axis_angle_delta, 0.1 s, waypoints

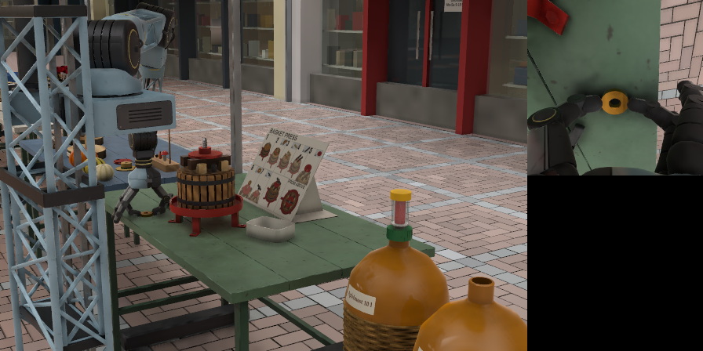R 447 628 2, 0 -1 -100, -95 32 0, 38, tips 0 -32 157, 30 108 169, 0 29 159, -30 108 169. Camera -624 -1579 707, 57 79 -23, 81 -58 -1

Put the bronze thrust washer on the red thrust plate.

position: 0.0 0.0 0.8; rotation: 0.91 0.20 0.36 0.2; gripper: 2.1; thumb: 0.0 0.5 -0.1; index: 0.0 -1.0 0.5; middle: 0.0 -0.8 -0.2; ring: 0.0 -1.0 0.6
